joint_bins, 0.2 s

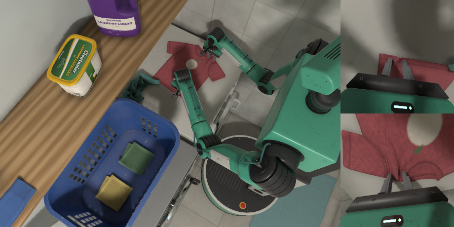R joints 12 7 12 93 4 -106 86, 524 -381 14, -1 -1 -100, 99 -13 -1, 28. L joints 32 -10 -43 67 15 -96 -53, 566 -84 15, 0 -1 -100, 99 -12 1, 28. Torso joints 816. Base. Camera 279 513 1403, 19 -31 -93, -87 -49 -2

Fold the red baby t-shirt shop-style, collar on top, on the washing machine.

128 128 128 129 128 127 128 66 128 128 128 127 128 129 128 65 128 128 128 128
